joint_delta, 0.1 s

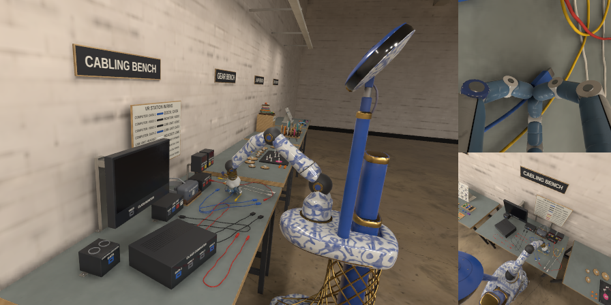R joints 12 47 -3 90 133 -42 -11, 568 -263 14, 3 -55 -84, -84 -46 28, 3, tips 0 -11 132, 6 3 131, -9 6 132. Torso joints 529. Base. Camera 105 1380 702, 29 -93 -24, -95 -31 6

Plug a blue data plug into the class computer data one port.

R505486507500505487488497t500503498i498499499m504498498 B500500500
